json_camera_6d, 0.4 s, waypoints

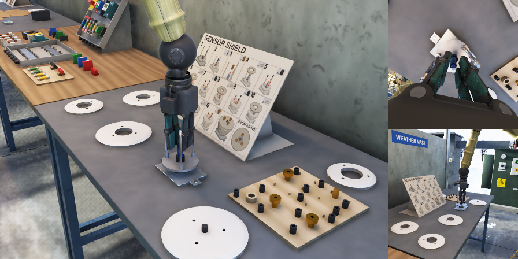R -37 29 1005, 0 90 43, 87 21 -45, 21. Camera 555, 0 -90 -43
{"arm": {"position": [-0.037, 0.029, 1.005], "rotation": [0.494, -0.379, 0.783, 0.870, 0.213, -0.446], "gripper": 0.021}}

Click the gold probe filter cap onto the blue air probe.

{"arm": {"position": [-0.034, -0.028, 0.977], "rotation": [0.497, -0.378, 0.781, 0.868, 0.217, -0.447], "gripper": 0.021}}
